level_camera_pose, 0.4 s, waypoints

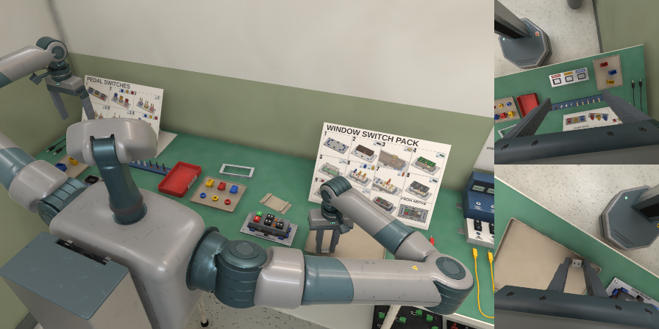R 229 965 720, 0 100 0, -100 0 -2, 34. L -625 691 1097, 0 100 0, -91 0 42, 128. Base. Camera 992, -2 64 77, 100 3 0
R557741430500600500400500498034 L344673524500600500409500542128 B500500500

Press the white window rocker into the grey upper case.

R557742430500600500400500498015
